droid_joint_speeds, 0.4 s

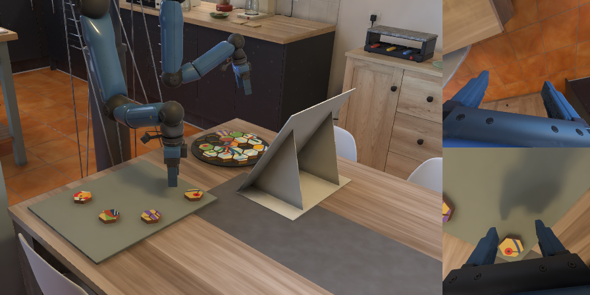R joints 12 12 98 1 -110 -48, 494 -300 809, 0 1 -100, -59 81 1, 66. L joints 52 -9 132 0 -110 0, 276 466 864, 14 17 -97, -79 62 0, 94. Torso joints 640. Base. Camera 1376 -1329 1568, -51 75 -43, 82 57 3

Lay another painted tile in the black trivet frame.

[0.48, 0.41, -0.62, 0.00, 0.21, -0.90, 0.30, 0.00, 0.00, 0.00, 0.00, 0.00, 0.00, 0.00, 0.000, 0.000, 0.000, 0.000]
